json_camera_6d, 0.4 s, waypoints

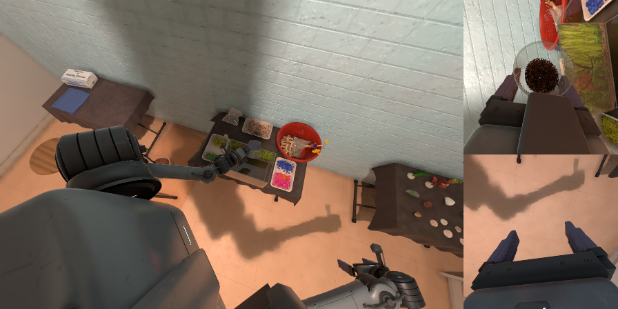R 513 460 652, 5 31 95, 100 -7 -3, 94. L 108 -39 814, 75 -44 50, -36 37 86, 80. Base. Camera 997, 0 -36 -93
{"right": {"position": [0.513, 0.460, 0.652], "rotation": [-0.057, -0.948, 0.314, 0.997, -0.069, -0.027], "gripper": 0.094}, "left": {"position": [0.108, -0.039, 0.814], "rotation": [0.562, 0.819, -0.116, -0.357, 0.366, 0.859], "gripper": 0.080}, "base": [0.000, 0.000, 0.000]}

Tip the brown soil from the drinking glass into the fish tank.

{"right": {"position": [0.513, 0.460, 0.652], "rotation": [-0.057, -0.948, 0.314, 0.997, -0.069, -0.026], "gripper": 0.094}, "left": {"position": [0.108, -0.041, 0.812], "rotation": [0.473, 0.871, 0.130, -0.442, 0.107, 0.890], "gripper": 0.070}, "base": [0.000, 0.000, 0.000]}
